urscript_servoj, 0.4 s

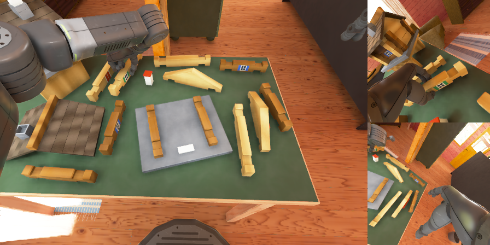R joints 141 68 -82 126 -83 98 -122, 386 -263 296, 0 0 -100, 100 0 0, 96, tips 15 -12 123, 24 105 124, 6 106 125, -10 40 67, -22 39 60. L joints 105 15 -107 61 64 -102 122, 653 212 36, 3 12 -99, -22 -97 -12, 18, tips 14 -29 124, 24 -62 125, 6 -62 125, -10 -43 56, -22 -42 51. Torso joints 171. Base. Camera 162 0 458, 55 2 -83, 2 -100 -1
servoj([2.4543, 1.1953, -1.4381, 2.1987, -1.4443, 1.7077, -2.1270]) # right
rq_move(0) # right
set_thumb([0.015, -0.012, 0.123]) # right
set_index([0.024, 0.105, 0.124]) # right
set_middle([0.006, 0.106, 0.125]) # right
set_ring([-0.010, 0.040, 0.067]) # right
set_little([-0.022, 0.039, 0.060]) # right
servoj([1.8243, 0.2571, -1.8710, 1.0714, 1.1198, -1.7753, 2.1303]) # left
rq_move(206) # left
set_thumb([0.014, -0.029, 0.124]) # left
set_index([0.024, -0.062, 0.125]) # left
set_middle([0.006, -0.062, 0.125]) # left
set_ring([-0.010, -0.043, 0.056]) # left
set_little([-0.022, -0.042, 0.051]) # left
set_torso([0.171])
set_base([0.000, 0.000, 0.0000])

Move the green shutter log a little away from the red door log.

set_index([0.023, 0.106, 0.124]) # right
set_ring([-0.010, 0.041, 0.066]) # right
servoj([1.7950, 0.2538, -1.8739, 1.0631, 1.1035, -1.7571, 2.1426]) # left
rq_move(245) # left
set_thumb([0.017, -0.040, 0.121]) # left
set_index([0.023, -0.055, 0.123]) # left
set_middle([0.006, -0.058, 0.123]) # left
set_little([-0.021, -0.041, 0.052]) # left
set_base([0.000, 0.000, -0.0001])
